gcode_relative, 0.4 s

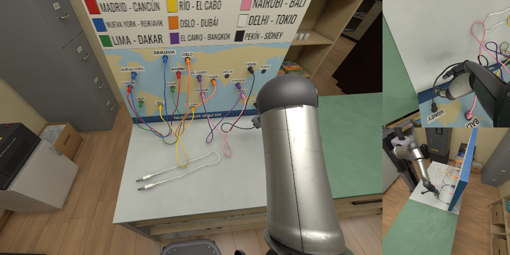R 581 -385 101, 67 -47 -58, -6 74 -67, 16, tips 13 20 104, 13 59 106, 6 37 62, -9 34 55. Base. Head -6 49. Camera 129 -10 609, 66 -6 -75, -10 -99 0

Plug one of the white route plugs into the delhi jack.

G91 G1 X-70.5 Y51.3 Z-8.7 A21.6 B9.6 C-8.6 S15.4
